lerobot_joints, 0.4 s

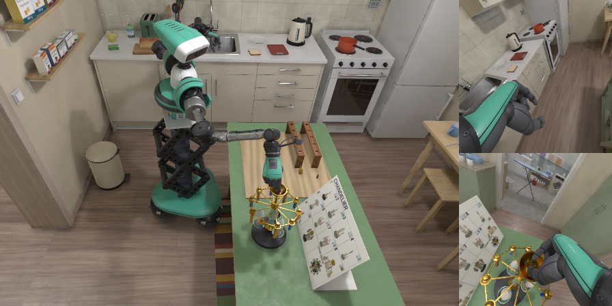R joints 118 98 -86 62 39 -90 76, 250 -852 342, 20 -12 -97, -46 -89 2, 7, tips 16 32 124, 16 61 126, 7 46 63, -10 43 56, -22 42 51. L joints 122 113 -78 134 88 -90 54, 327 404 380, 13 -23 -97, -87 -50 0, 16, tips 15 -25 124, 15 -69 126, 6 -43 74, -10 -40 66, -22 -39 59. Torso joints 289. Base. Camera -218 -1558 1278, 24 69 -68, 95 -29 4
{"right_j1.pos": 118.0, "right_j2.pos": 97.7, "right_j3.pos": -85.8, "right_j4.pos": 62.5, "right_j5.pos": 39.2, "right_j6.pos": -90.4, "right_j7.pos": 75.9, "right_grip.pos": 7, "right_thumb_x.pos": 15.6, "right_thumb_y.pos": 31.6, "right_thumb_z.pos": 124.2, "right_index_x.pos": 15.8, "right_index_y.pos": 61.2, "right_index_z.pos": 125.8, "right_middle_x.pos": 6.7, "right_middle_y.pos": 45.5, "right_middle_z.pos": 62.7, "right_ring_x.pos": -9.8, "right_ring_y.pos": 42.8, "right_ring_z.pos": 56.1, "right_little_x.pos": -22.0, "right_little_y.pos": 41.7, "right_little_z.pos": 50.9, "left_j1.pos": 121.7, "left_j2.pos": 113.4, "left_j3.pos": -78.0, "left_j4.pos": 134.4, "left_j5.pos": 87.6, "left_j6.pos": -90.0, "left_j7.pos": 54.2, "left_grip.pos": 17, "left_thumb_x.pos": 15.5, "left_thumb_y.pos": -25.1, "left_thumb_z.pos": 124.2, "left_index_x.pos": 15.4, "left_index_y.pos": -69.0, "left_index_z.pos": 125.7, "left_middle_x.pos": 5.8, "left_middle_y.pos": -43.1, "left_middle_z.pos": 74.4, "left_ring_x.pos": -10.0, "left_ring_y.pos": -40.1, "left_ring_z.pos": 66.1, "left_little_x.pos": -21.6, "left_little_y.pos": -39.4, "left_little_z.pos": 59.3, "t1.pos": 289.4, "forward.pos": 0.0, "left.pos": 0.0, "turn_left.pos": 0.0}

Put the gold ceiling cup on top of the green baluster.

{"right_j1.pos": 116.4, "right_j2.pos": 99.1, "right_j3.pos": -87.8, "right_j4.pos": 64.2, "right_j5.pos": 40.4, "right_j6.pos": -88.7, "right_j7.pos": 78.1, "right_grip.pos": 0, "right_thumb_x.pos": 17.9, "right_thumb_y.pos": 48.7, "right_thumb_z.pos": 118.4, "right_index_x.pos": 18.4, "right_index_y.pos": 42.7, "right_index_z.pos": 118.6, "right_middle_x.pos": 6.7, "right_middle_y.pos": 45.5, "right_middle_z.pos": 62.6, "right_ring_x.pos": -9.9, "right_ring_y.pos": 42.6, "right_ring_z.pos": 56.0, "right_little_x.pos": -21.6, "right_little_y.pos": 41.7, "right_little_z.pos": 50.8, "left_j1.pos": 121.7, "left_j2.pos": 113.4, "left_j3.pos": -78.0, "left_j4.pos": 134.3, "left_j5.pos": 87.6, "left_j6.pos": -90.0, "left_j7.pos": 54.1, "left_grip.pos": 17, "left_thumb_x.pos": 15.2, "left_thumb_y.pos": -24.5, "left_thumb_z.pos": 124.2, "left_index_x.pos": 14.7, "left_index_y.pos": -68.9, "left_index_z.pos": 125.2, "left_middle_x.pos": 5.7, "left_middle_y.pos": -43.2, "left_middle_z.pos": 74.6, "left_ring_x.pos": -10.1, "left_ring_y.pos": -40.0, "left_ring_z.pos": 66.1, "left_little_x.pos": -21.5, "left_little_y.pos": -39.5, "left_little_z.pos": 59.4, "t1.pos": 289.4, "forward.pos": 0.0, "left.pos": -0.1, "turn_left.pos": 0.0}
